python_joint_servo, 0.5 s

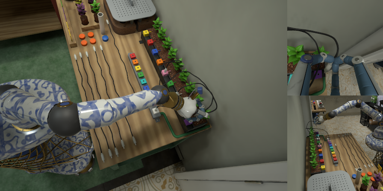R joints 49 58 54 78 60 -35 -4, 780 -287 207, 77 -42 -48, -46 -89 4, 0, tips 0 -11 133, 2 2 133, -8 5 132. Torso joints 505. Base. Camera 379 -404 929, 23 36 -90, 93 -35 9
arm.servo_j([0.855, 1.019, 0.938, 1.359, 1.045, -0.609, -0.062])
arm.gripper.move(0.000)
arm.move_thumb(0.000, -0.011, 0.133)
arm.move_index(0.002, 0.002, 0.133)
arm.move_middle(-0.008, 0.005, 0.132)
torso.move(0.505)
base.move(0.000, 0.000, 0.000)

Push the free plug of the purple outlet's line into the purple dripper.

arm.servo_j([0.948, 1.210, 0.994, 1.428, 0.481, -0.572, 0.238])
arm.gripper.move(0.016)
arm.move_thumb(0.000, 0.007, 0.118)
arm.move_index(-0.021, -0.012, 0.107)
arm.move_middle(0.013, -0.007, 0.111)
